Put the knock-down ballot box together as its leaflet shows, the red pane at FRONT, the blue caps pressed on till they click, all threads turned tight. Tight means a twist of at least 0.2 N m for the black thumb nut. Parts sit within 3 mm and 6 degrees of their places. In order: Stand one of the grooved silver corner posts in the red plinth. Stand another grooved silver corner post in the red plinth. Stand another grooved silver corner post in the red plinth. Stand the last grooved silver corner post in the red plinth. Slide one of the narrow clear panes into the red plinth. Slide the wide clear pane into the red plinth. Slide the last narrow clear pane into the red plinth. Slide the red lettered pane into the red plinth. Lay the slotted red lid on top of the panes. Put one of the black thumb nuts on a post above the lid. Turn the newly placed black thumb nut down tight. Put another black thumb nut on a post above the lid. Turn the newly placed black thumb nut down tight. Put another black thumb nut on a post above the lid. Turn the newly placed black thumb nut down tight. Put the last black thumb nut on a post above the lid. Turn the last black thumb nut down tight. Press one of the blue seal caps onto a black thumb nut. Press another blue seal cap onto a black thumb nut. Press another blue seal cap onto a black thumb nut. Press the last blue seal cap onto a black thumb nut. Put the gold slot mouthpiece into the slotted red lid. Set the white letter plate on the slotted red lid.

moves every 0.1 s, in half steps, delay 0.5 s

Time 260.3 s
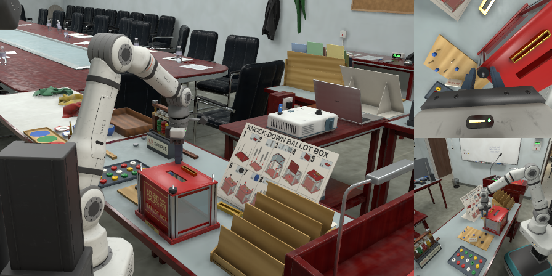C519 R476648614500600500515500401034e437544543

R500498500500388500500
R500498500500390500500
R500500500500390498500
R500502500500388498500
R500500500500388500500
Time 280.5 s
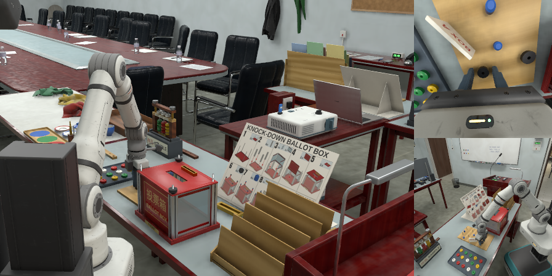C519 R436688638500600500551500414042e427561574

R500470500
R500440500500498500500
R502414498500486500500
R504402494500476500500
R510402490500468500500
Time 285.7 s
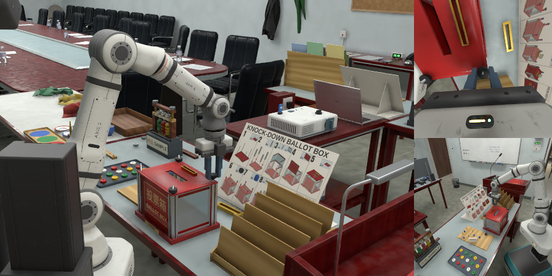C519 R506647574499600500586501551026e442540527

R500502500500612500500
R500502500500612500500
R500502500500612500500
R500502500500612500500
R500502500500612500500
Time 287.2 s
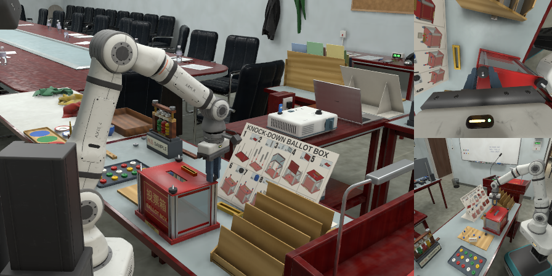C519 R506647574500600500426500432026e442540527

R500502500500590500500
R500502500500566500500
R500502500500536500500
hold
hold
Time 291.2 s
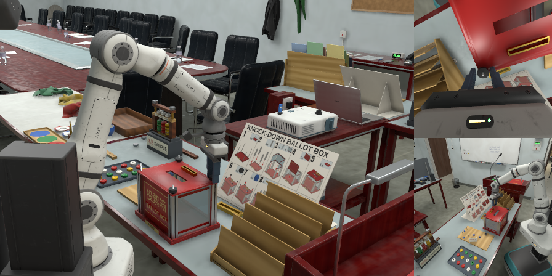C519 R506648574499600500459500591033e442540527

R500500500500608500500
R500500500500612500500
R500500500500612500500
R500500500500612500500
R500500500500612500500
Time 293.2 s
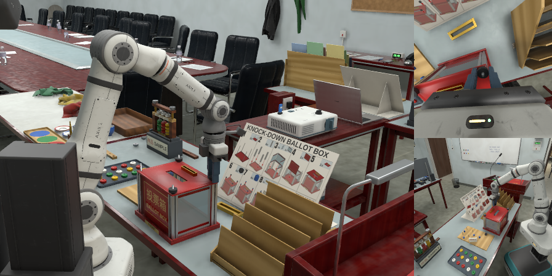C519 R506648574500600500519500402026e442540527

R498500500500610500500
R498500500500610500500
R500500500500612500500
R500500502502612500500
R500500502502612500500
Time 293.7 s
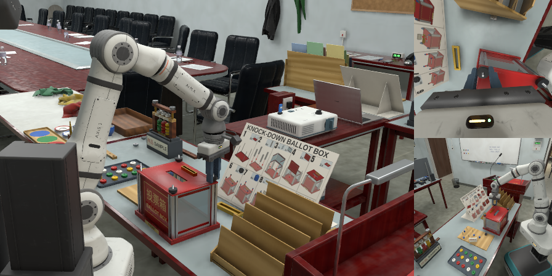C519 R506648574500600499425499434026e442540527

R500500502500604500500
R500500500500566500500
hold
R500500500500504500500
hold
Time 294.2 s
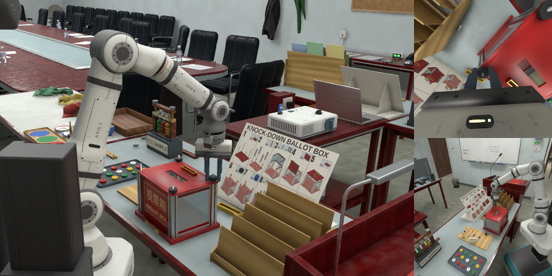C519 R506648574500600500405500532026e442540527

hold
R500500500500500500510
R500500500500500500508
hold
hold
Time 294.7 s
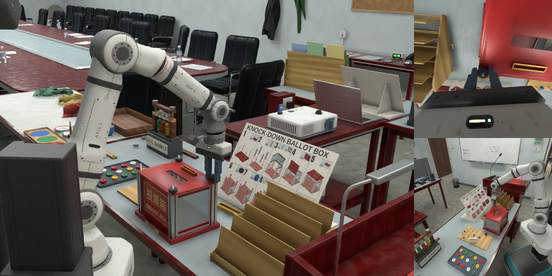C519 R506648574500600499425500566025e442540527

R500500500500492502500
R500500500500454502500
R500500500500412500500
R500500500500392500500
R500500500500388500500
R500500500502388500500
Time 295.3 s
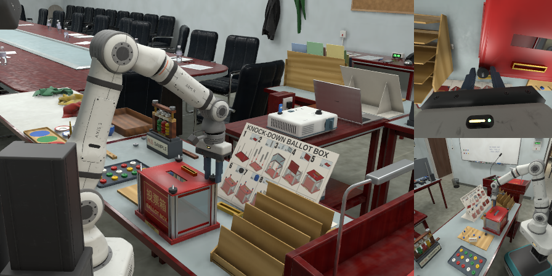C519 R506648574499600499423500564033e442540527

R500500500502388500500
R500498500500388500500
R500500500500388500500
R500500500500388500500
R500500500500388500500
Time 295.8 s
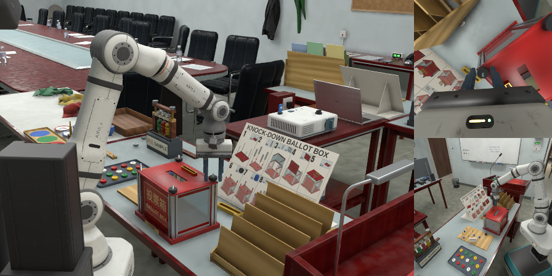C519 R506648574499600500403499476033e442540527

R500500502500388500500
R500500500500390500500
R500500500500390500500
R500500500500388500500
R500500500500388500500
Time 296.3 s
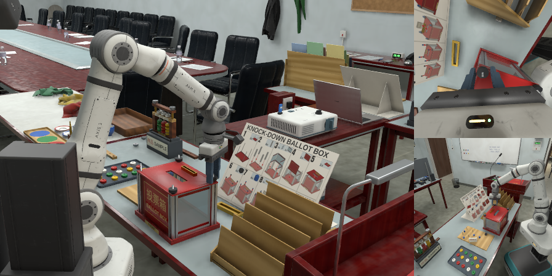C519 R506648574499600500473500404033e442540527

R500500500500388500500
R500500500500388500500
R500500500500388498500
R500500500500388498500
R500498500500388500500
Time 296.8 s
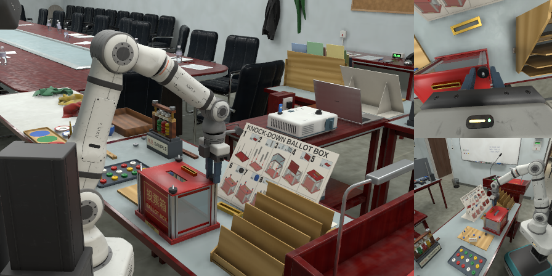C519 R506648574499600500569501428033e443540527

R500500500500388500500
R500500500500388500500
R500500500500388500500
R500500500500390500500
R500500500500390500500
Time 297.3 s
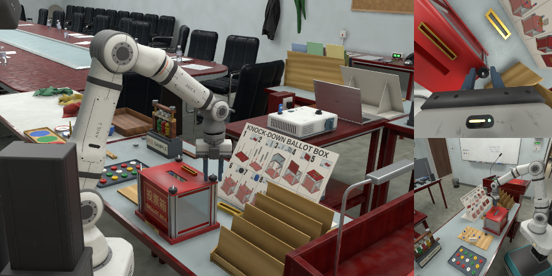C519 R506648574499600500597501524033e442540527

R500500500500388500500
R500500500500388500500
R500500500500396500500
R500500500500434500500
hold
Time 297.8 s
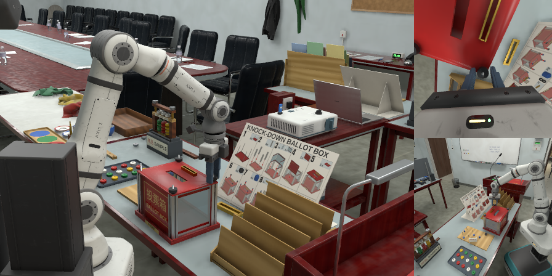C519 R506648574499600500528501596033e443540527

hold
hold
R500498500502500500467
hold
R500500498500500500500
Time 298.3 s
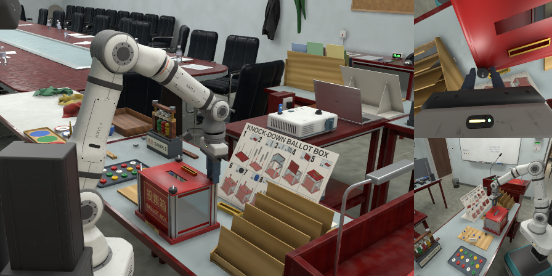C519 R506648574499600499458500591033e443540527

hold
hold
hold
R500500500500526500500
R500500500500570500500
R500500500500600500500
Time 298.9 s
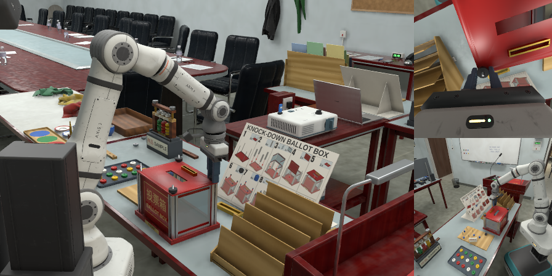C519 R506648574499600500458500591025e442540527

R500500500500610500500
R500500500500612500500
R500500500500612500500
R500500500500612500500
R500500500500612502500
R500500500500612502500
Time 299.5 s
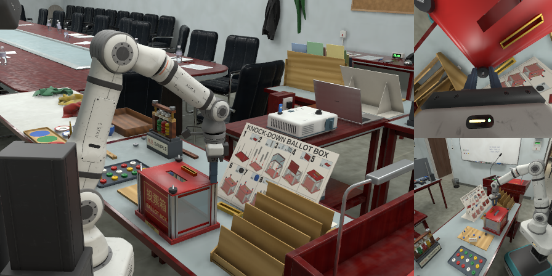C519 R506648574499600500512500599025e442540527

R500500500500612500500
R500500500500612500500
R500500500500612502500
R500500500500612502500
R500500500500612500500
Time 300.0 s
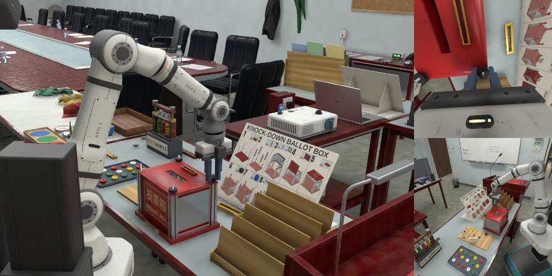C519 R506648574500600500592500539025e442540527

R500500500500612500500
R500502500500612500500
R500502500500612500500
R500502500500610500500
R500502500500610500500
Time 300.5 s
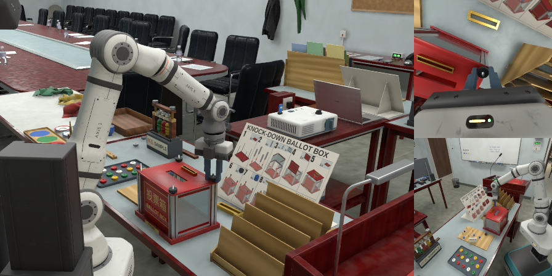C519 R506648574500600500580500440025e442540527

R500502500500612500500
R500502500500612500500
R500502500500612500500
R500502500500612500500
R500502500500612500500
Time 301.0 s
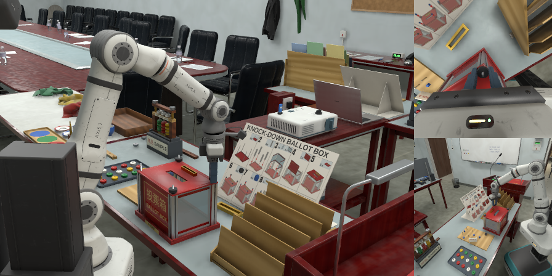C519 R506648574500600499489499401025e442540527

R500502500500612500500
R500502500500612500500
R500502500500612500500
R500502500500610500500
R500502500500586500500
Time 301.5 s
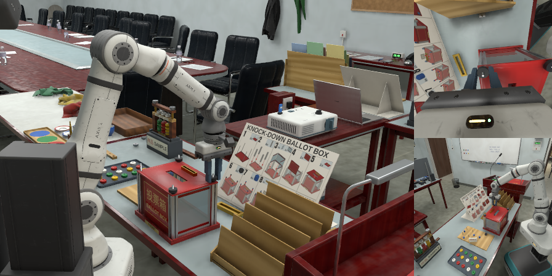C519 R506648574499600499408499460025e443540527

R500502500500542500500
hold
hold
R500502500500500500510
R500502500500500500508
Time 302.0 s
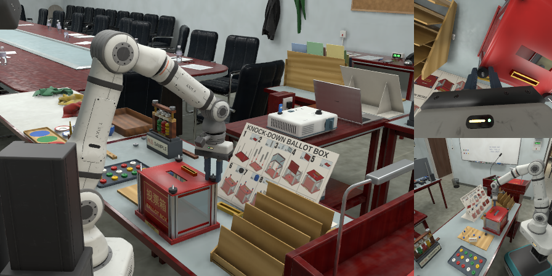C519 R506648574499600500418500557025e443540527

hold
hold
R500500500500490500500
R500498500500452500500
R500498500500412500500
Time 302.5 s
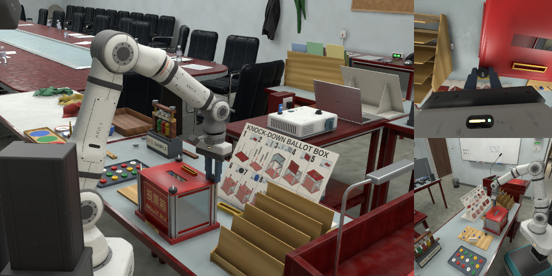C519 R506648574499600500425500566025e443540527

R500500500500392500500
R500500500500390500500
R500500500500390500500
R500500500502388500500
R500500500500388500500
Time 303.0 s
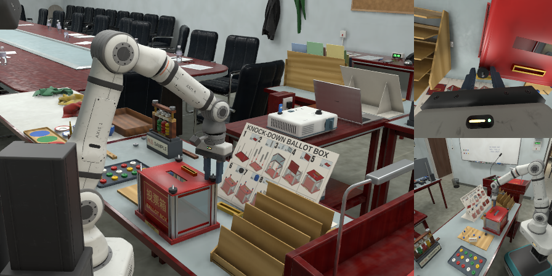C519 R506648574499600499411499546033e443540527

R500498500500388500500
R500498500500388500500
R500500500500388500500
R500500500500388500500
R500500500500390500500
